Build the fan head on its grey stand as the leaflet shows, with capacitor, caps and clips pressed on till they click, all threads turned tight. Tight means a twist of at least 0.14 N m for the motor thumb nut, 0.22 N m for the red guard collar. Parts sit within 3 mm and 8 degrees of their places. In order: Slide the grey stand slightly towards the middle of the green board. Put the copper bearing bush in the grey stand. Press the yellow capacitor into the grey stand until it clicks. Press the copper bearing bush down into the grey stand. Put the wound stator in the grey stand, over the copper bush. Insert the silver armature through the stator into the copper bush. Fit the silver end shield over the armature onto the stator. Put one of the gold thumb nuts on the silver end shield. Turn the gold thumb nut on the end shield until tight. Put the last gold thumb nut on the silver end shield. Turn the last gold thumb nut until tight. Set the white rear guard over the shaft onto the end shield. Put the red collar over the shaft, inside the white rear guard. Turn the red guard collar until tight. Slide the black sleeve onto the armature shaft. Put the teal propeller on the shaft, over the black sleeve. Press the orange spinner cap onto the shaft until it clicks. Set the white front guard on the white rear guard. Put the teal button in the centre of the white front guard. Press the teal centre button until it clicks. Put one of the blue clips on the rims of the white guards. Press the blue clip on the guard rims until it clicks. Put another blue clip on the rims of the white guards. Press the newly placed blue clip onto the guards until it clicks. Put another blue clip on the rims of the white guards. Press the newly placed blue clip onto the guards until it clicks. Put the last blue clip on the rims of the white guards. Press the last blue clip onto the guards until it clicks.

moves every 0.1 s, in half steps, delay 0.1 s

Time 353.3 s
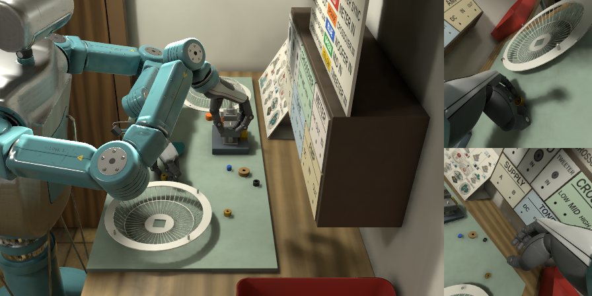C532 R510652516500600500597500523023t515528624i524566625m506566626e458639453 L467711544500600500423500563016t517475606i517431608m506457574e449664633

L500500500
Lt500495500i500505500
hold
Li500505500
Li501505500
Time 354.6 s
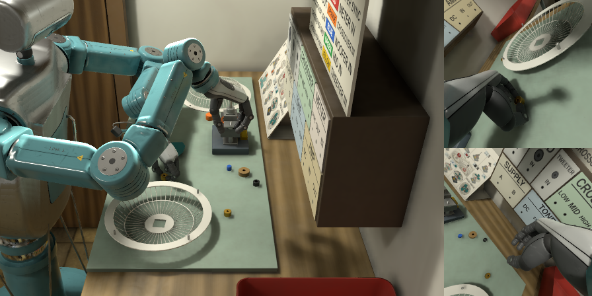C532 R510652516500600500597500523023t515528624i524566625m506566626e458639453 L467711544500600500423500563006t518468606i518439608m506456571e449664633

Li501505498m500500497
Lm500500497
hold
Lm500500497
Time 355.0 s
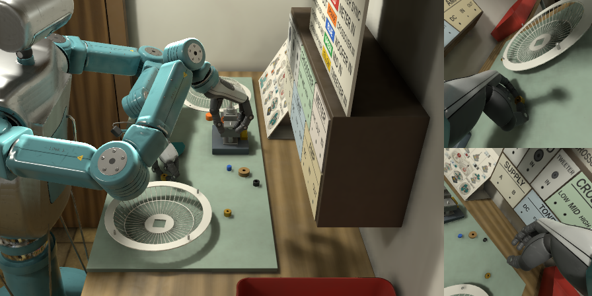C532 R510652516500600500597500523023t515528624i524566625m506566626e458639453 L467711544500600500423500563005t518468606i518439608m506456567e449664633

hold
Lm500500497
hold
L500494500
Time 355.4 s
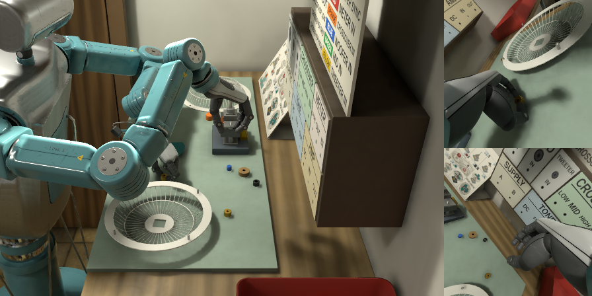C532 R510652516500600500597500523023t515528624i524566625m506566626e458639453 L467711544500600500423500563005t518468606i518439608m506456564e449664633

L500484500m500499499
L500462500
L500438500
L500416500
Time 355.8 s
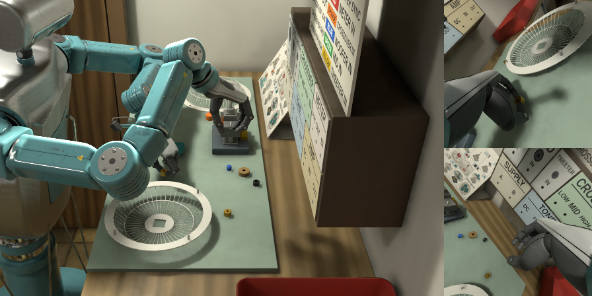C532 R510652516500600500597500523023t515528624i524566625m506566626e458639453 L467703544500600500423500563006t518468606i518439608m506455563e450660633

L499398498e518438495
L500390500e517430494
L502390504e512430496
L513394516500496500500e502436504
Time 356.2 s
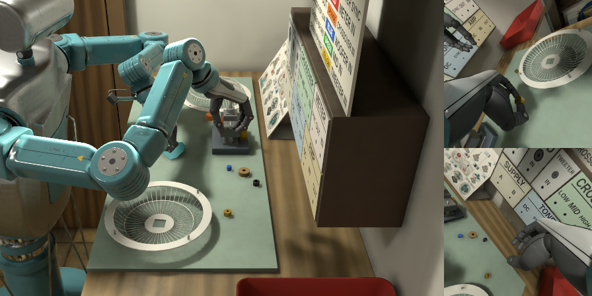C532 R510652516500600500597500523023t515528624i524566625m506566626e458639453 L467680544500600500423500563006t518468606i518439608m506455563e453646632

L525402532500488500500e493444517
L541422553500482500500e482458531
L554450571500476500500e474476542
L564474582500472500500e470494547
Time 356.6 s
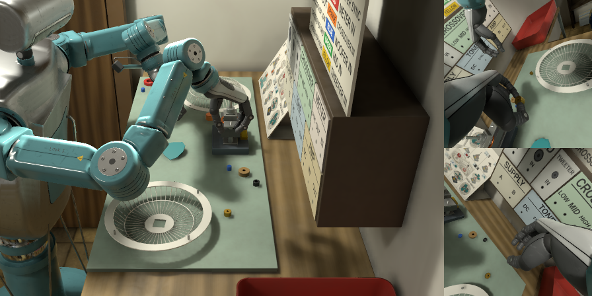C532 R510652516500600500597500523023t515528624i524566625m506566626e458640453 L475664555500600500415500553006t518468606i518439608m506455563e450637638

L567490587500470500500e467500546
L568498589502470499500
L568500589502470499500
L567502587500470500500
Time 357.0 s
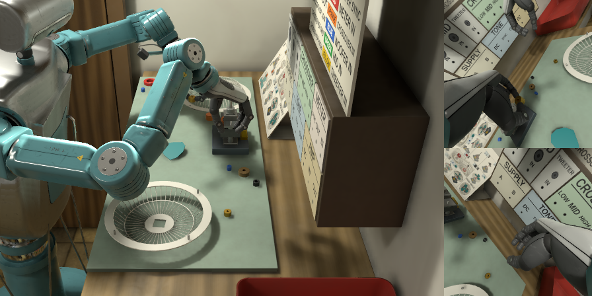C532 R510652516500600500597500523023t515528624i524566625m506566626e458639453 L489662573500600500406500534006t518468606i518439608m506455563e443638647

L567500587500470500500
L567502587502470499500
L567508587502470499500
L563526580502474499500
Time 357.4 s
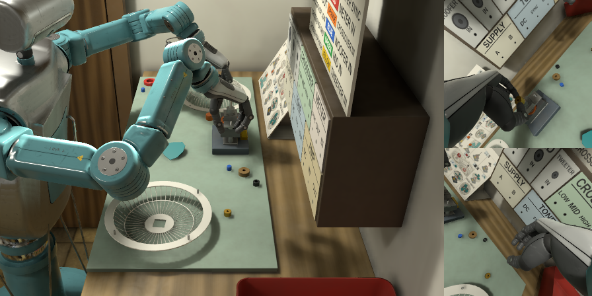C532 R510652516500600500597500523023t515528624i524566625m506566626e458639453 L504663592499600500401500512006t518468606i518439608m506455563e439639651

L552550568501478497500
L536568549501484497500e487522514
L521574528500490500500
L510564511
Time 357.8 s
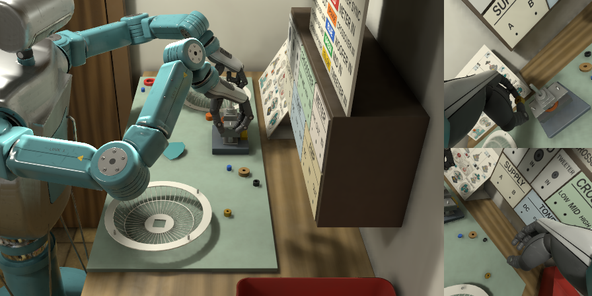C532 R510652516500600500597500523023t515528624i524566625m506566626e458640453 L512676603500600500400500500006t518468606i518439608m506455563e437644654

L502546504
L498524501
L499508498
hold
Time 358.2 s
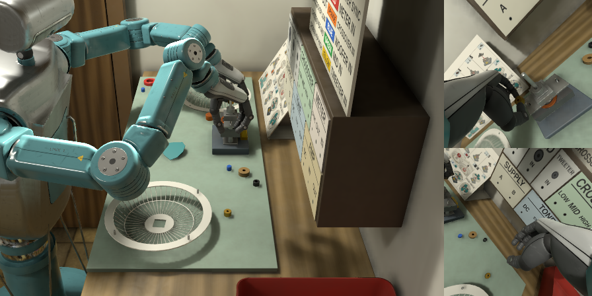C532 R510652516500600500597500523023t515528624i524566625m506566626e458639453 L513682603500600500400500499006t518468606i518439608m506455563e436647654

hold
L500500500t499498499
hold
hold
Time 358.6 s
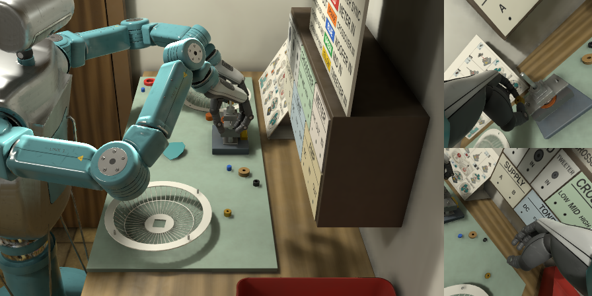C532 R510652516500600500597500523023t515528624i524566625m506566626e458639453 L513682603500600500400500499006t518468606i518439608m506455563e437647654

L499504498
L496510497
L495514496
L497512499
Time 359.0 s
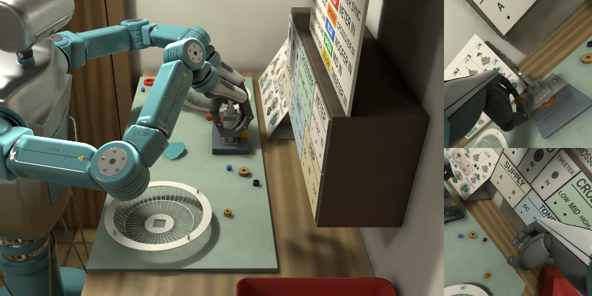C532 R510652516500600500597500523023t515528624i524566625m506566626e458639453 L512684603500600500400500499006t518468606i518439608m506455563e436647654

L500512500
L500512500
L500512500
L500512500
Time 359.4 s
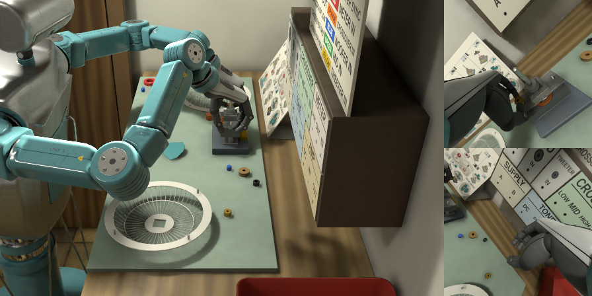C532 R510652516500600500597500523023t515528624i524566625m506566626e458639453 L512687603500600500400500499006t517468606i518439608m506455563e436649654

L500510500
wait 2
Lt500498499i500504499
Lt500499500i500501500
Lt500501500i500499500
Lt500502500
Lt500502500i500498500
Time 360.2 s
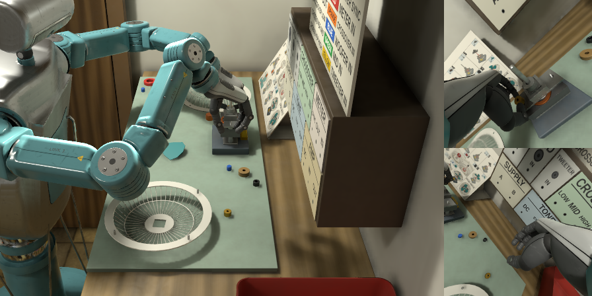C532 R510652516500600500597500523023t515528624i524566625m506566626e458639453 L512688603500600500400500499008t517470606i518438608m506455563e436649654

Lt500503500i500498500
Lt500503500i500497500
Lt500502500m500501502
L501500502497498499500m500501506
L500502513487498500500m500502507
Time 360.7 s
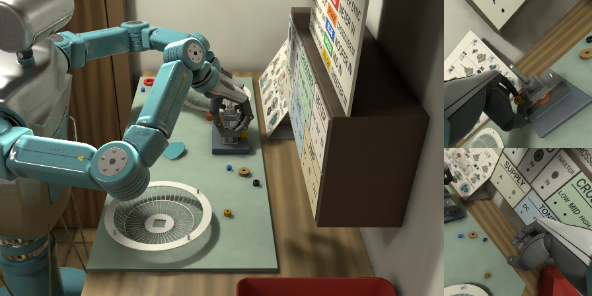C532 R510652516500600500597500523023t515528624i524566625m506566626e458639453 L512688603500600500400500499012t518473606i518435608m506456564e436649654

L499506525475498499500m500501507
L492504524469498500500m500500506
L486500512469498500500m500499504
L486498487479500499500
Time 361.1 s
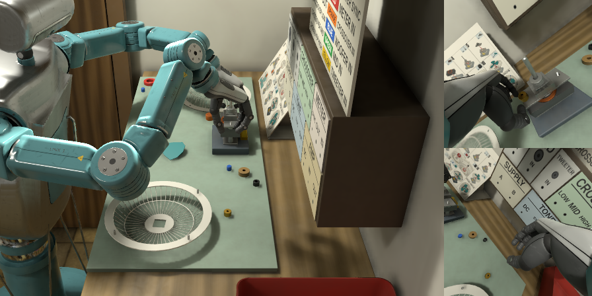C532 R510652516500600500597500523023t515528624i524566625m506566626e458639453 L511689606500598482400499497012t518473606i518434608m506457573e428651660

L490500467
L496500457
L498502452i500503499
L514502470i500505498
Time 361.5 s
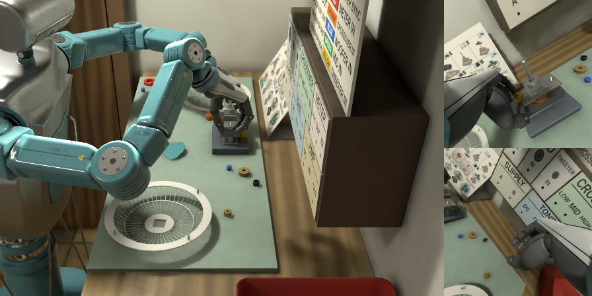C532 R510652516500600500597500523023t515528624i524566625m506566626e458639453 L510689600500597475400499497014t518473606i517431609m506457574e431652658

L533500494i500502499
L531500516
L523500533t500496498
L519504546t498493496e488490511
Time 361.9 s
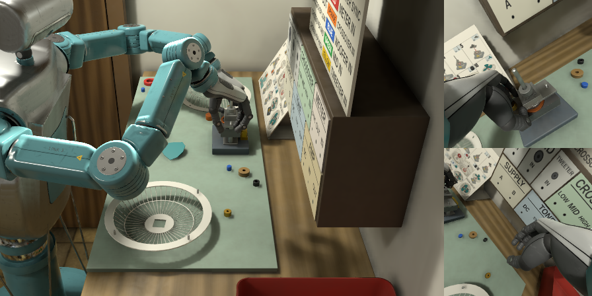C532 R510651516501600500597499523023t515528624i524566625m506566626e458639453 L513688599500597476400499498017t520478610i517435608m506457574e433652657

L507504544
L486498534
L469500509t498494497
L470500481t500499500
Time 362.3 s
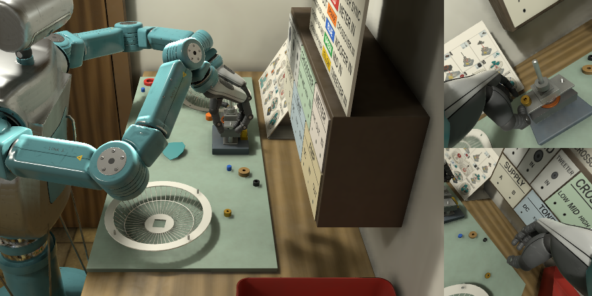C532 R510652516500600500597500523023t515528624i524566625m506566626e458639453 L513689606500597476400500498011t517472606i517434608m506457574e428651660

L483498466t500501501
L494500458
L498502452
L513502469
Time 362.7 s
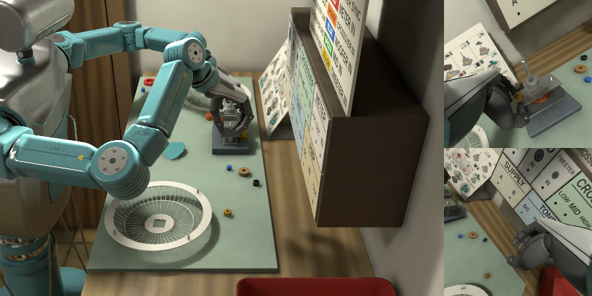C532 R511652516500600500597500523023t515528624i524566625m506566626e458639453 L510689600500597476400500497013t517472606i517431609m506457574e431652658

L533500494
L531500518
L524500535
L519502546t498494496
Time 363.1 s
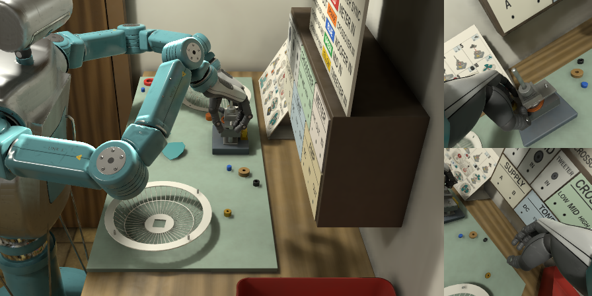C532 R510651516501600500597499523023t515528624i524566625m506566626e458639453 L513688599499597475400499498017t521478610i517434608m506457574e432652657

L513504552t495492494
L488502529
L469500509t498494497
L469500484t500499500
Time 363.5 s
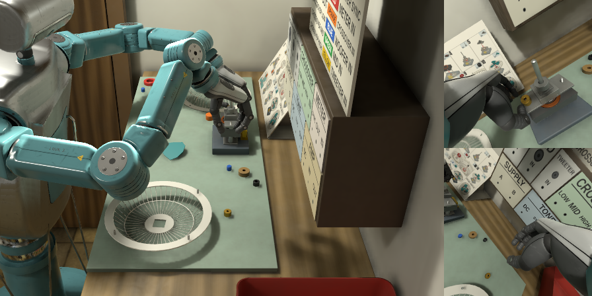C532 R510652516500600500597500523023t515528624i524566625m506566626e458639453 L513689606500597476400500498011t517471605i517434608m506457574e428652660

L484500468t501501501
L494500458e519496488
L497502450
L515500468t500501501
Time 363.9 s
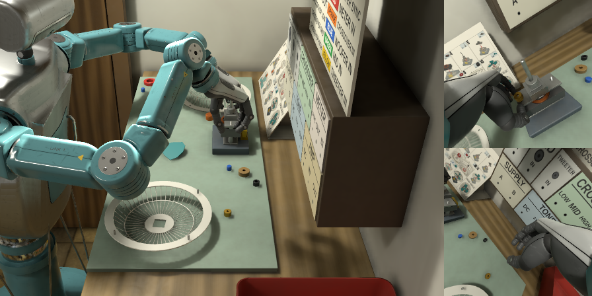C532 R511652516500600500597500523023t515528624i524566625m506566626e458640453 L510689600500597476400500497013t518471606i517430609m506457574e431652658

L532500493
L531500516
L522502534
L517504547t498493497
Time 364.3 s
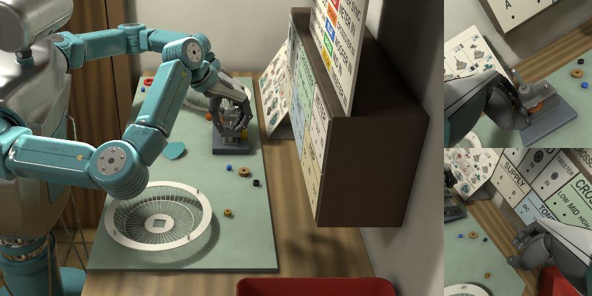C532 R510651516500600500597499523023t515528624i524566625m506566626e458639453 L513688599500597476400499498018t520478610i517434608m506457574e433652657

L507504544
L493498530t498494497
L484500508t499494497
L483500497t500499499
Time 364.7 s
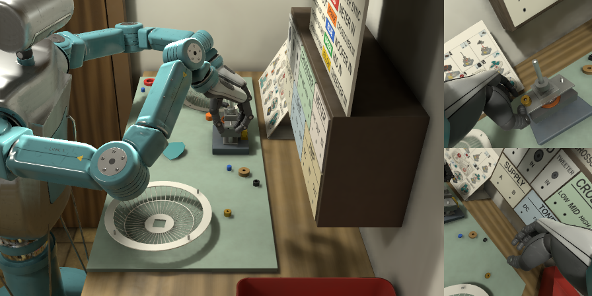C532 R510652516500600500597500523023t515528624i524566625m506566626e458639453 L514689606500597476400500498011t517471606i517434608m506457574e429652659

Lt500501501
Lt500502501
hold
hold
